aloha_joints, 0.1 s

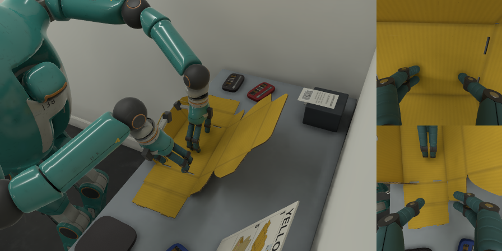R joints 62 48 -42 97 70 -83 67, 534 -138 108, 22 28 -93, 95 -27 14, 56, tips 0 -37 145, 12 35 146, -12 35 147. L joints 95 24 -97 52 103 -68 -60, 572 51 18, 0 -1 -100, 27 96 -1, 75, tips 0 46 145, 12 -45 146, -12 -47 146. Torso joints 474. Base. Camera 741 -689 759, -20 72 -67, 98 20 -8
[1.661, 0.411, -1.693, 0.913, 1.799, -1.189, -1.045, 0.59, 0.000, 0.046, 0.145, 0.012, -0.045, 0.146, -0.012, -0.047, 0.146, 1.089, 0.842, -0.727, 1.700, 1.219, -1.441, 1.163, 0.44, 0.000, -0.037, 0.145, 0.012, 0.035, 0.146, -0.012, 0.035, 0.147, 0.474, 0.000, 0.000, 0.000]

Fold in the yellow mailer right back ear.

[1.652, 0.407, -1.700, 0.910, 1.793, -1.181, -1.044, 0.61, 0.000, 0.046, 0.146, 0.012, -0.046, 0.147, -0.012, -0.048, 0.146, 1.032, 0.868, -0.693, 1.572, 1.285, -1.374, 0.988, 0.46, 0.000, -0.037, 0.146, 0.012, 0.036, 0.146, -0.012, 0.036, 0.147, 0.473, 0.000, 0.000, 0.000]
